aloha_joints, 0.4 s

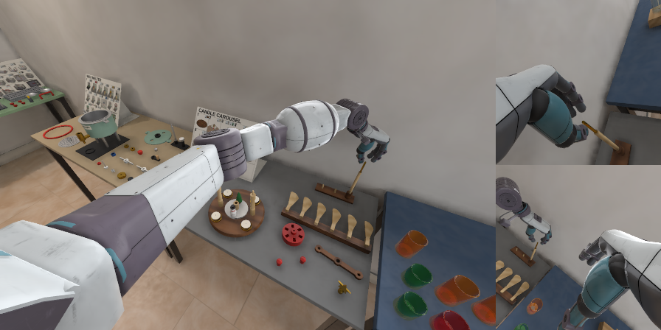R joints 1 113 15 120 91 -56 42, 560 -410 1332, 0 0 -100, 100 0 0, 119, tips 21 -14 152, 30 130 154, 6 130 155. L joints 78 4 -72 56 73 -48 -14, 840 -233 1038, 11 -10 -99, -51 85 -15, 24, tips 21 -36 153, 34 -80 155, 9 -81 154. Torso joints 568. Base. Head 18 42. Camera 106 26 1555, 71 23 -67, 31 -95 0
[1.363, 0.070, -1.265, 0.986, 1.272, -0.830, -0.238, 0.20, 0.021, -0.036, 0.153, 0.034, -0.080, 0.155, 0.009, -0.081, 0.154, 0.016, 1.980, 0.262, 2.096, 1.584, -0.970, 0.727, 1.00, 0.021, -0.014, 0.152, 0.030, 0.130, 0.154, 0.006, 0.130, 0.155, 0.568, 0.000, 0.000, 0.000, 0.315, 0.733]

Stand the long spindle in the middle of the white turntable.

[1.304, 0.050, -1.283, 0.924, 1.274, -0.763, -0.295, 0.20, 0.021, -0.036, 0.153, 0.034, -0.080, 0.155, 0.010, -0.081, 0.154, 0.014, 1.980, 0.261, 2.096, 1.583, -0.969, 0.727, 1.00, 0.021, -0.013, 0.152, 0.030, 0.130, 0.154, 0.006, 0.130, 0.155, 0.569, 0.000, 0.000, 0.000, 0.314, 0.733]
